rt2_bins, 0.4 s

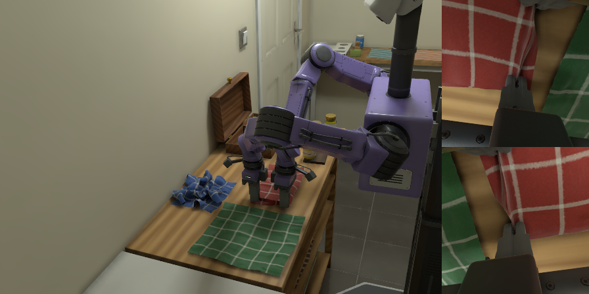R 360 107 814, 3 1 -100, -4 -100 -1, 3. L 466 101 814, -2 0 -100, 5 100 0, 2. Base. Camera 63 1287 1642, 36 -82 -45, -93 -37 -7

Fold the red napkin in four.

0 128 128 128 128 128 128 255 128 128 128 128 128 128 255 128 128 128
